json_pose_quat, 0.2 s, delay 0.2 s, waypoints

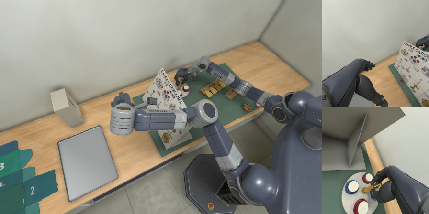R 663 -187 94, 0 0 -100, 90 44 0, 9, tips 14 34 124, 24 58 125, 6 58 124, -10 40 58, -21 40 53. L 601 290 388, 2 -23 -97, -93 35 -10, 96, tips 15 12 123, 21 -106 124, 4 -106 125, -13 -107 122, -28 -104 102. Base. Camera 297 474 981, 32 -40 -86, -74 -67 4
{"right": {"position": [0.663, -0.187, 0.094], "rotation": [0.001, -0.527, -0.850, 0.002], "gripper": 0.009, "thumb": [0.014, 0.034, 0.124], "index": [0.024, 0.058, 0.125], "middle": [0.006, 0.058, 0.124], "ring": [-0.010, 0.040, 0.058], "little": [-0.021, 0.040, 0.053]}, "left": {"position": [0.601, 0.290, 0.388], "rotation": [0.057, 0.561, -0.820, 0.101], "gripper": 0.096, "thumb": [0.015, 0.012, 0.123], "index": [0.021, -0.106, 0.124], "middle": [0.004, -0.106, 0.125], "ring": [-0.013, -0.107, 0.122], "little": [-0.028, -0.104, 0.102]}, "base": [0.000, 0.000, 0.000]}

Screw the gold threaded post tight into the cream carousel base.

{"right": {"position": [0.663, -0.186, 0.094], "rotation": [0.000, -0.803, -0.596, -0.001], "gripper": 0.000, "thumb": [0.017, 0.048, 0.119], "index": [0.022, 0.049, 0.122], "middle": [0.006, 0.053, 0.122], "little": [-0.021, 0.041, 0.051]}, "left": {"position": [0.602, 0.290, 0.388], "rotation": [0.059, 0.562, -0.819, 0.099]}}
